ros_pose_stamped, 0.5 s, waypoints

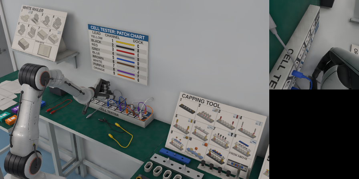R 787 -121 98, 59 -69 -41, 76 65 -1, 0, tips 25 52 155, 26 78 157, 9 64 89, -14 61 79, -31 60 72. Base. Camera -620 -691 983, 83 26 -49, 29 -96 -1
pose: {position: {x: 0.7874, y: -0.1211, z: 0.0984}, orientation: {x: 0.349, y: 0.762, z: -0.230, w: 0.494}}
gripper: {position: 0.0000}
thumb: {thumb_x: 0.0247, thumb_y: 0.0520, thumb_z: 0.1546}
index: {index_x: 0.0259, index_y: 0.0783, index_z: 0.1572}
middle: {middle_x: 0.0090, middle_y: 0.0640, middle_z: 0.0886}
ring: {ring_x: -0.0142, ring_y: 0.0610, ring_z: 0.0794}
little: {little_x: -0.0314, little_y: 0.0597, little_z: 0.0718}
base: {forward: 0.0000, left: 0.0000, turn_left: 0.000}

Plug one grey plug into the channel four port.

pose: {position: {x: 0.7926, y: -0.1174, z: 0.0784}, orientation: {x: 0.349, y: 0.759, z: -0.228, w: 0.500}}
gripper: {position: 0.0002}
thumb: {thumb_x: 0.0251, thumb_y: 0.0590, thumb_z: 0.1515}
index: {index_x: 0.0270, index_y: 0.0710, index_z: 0.1531}
middle: {middle_x: 0.0090, middle_y: 0.0631, middle_z: 0.0894}
ring: {ring_x: -0.0144, ring_y: 0.0613, ring_z: 0.0792}
little: {little_x: -0.0308, little_y: 0.0597, little_z: 0.0717}
base: {forward: -0.0008, left: -0.0007, turn_left: 0.000}
